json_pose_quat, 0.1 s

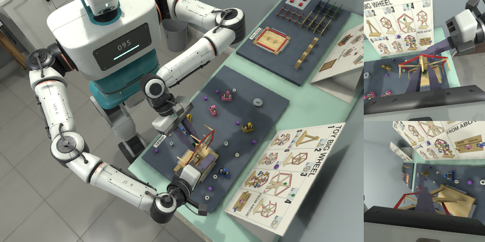R 571 27 187, -21 84 -50, 12 -48 -87, 0. L 504 9 215, 56 14 -82, 25 -97 0, 21. Base. Camera 744 -178 972, -39 24 -89, 60 80 -5
{"right": {"position": [0.571, 0.027, 0.187], "rotation": [0.497, -0.859, -0.107, 0.063], "gripper": 0.000}, "left": {"position": [0.504, 0.009, 0.215], "rotation": [0.037, -0.947, -0.118, -0.298], "gripper": 0.021}, "base": [0.000, 0.000, 0.000]}

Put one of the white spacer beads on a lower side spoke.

{"left": {"position": [0.501, 0.008, 0.222], "gripper": 0.027}}
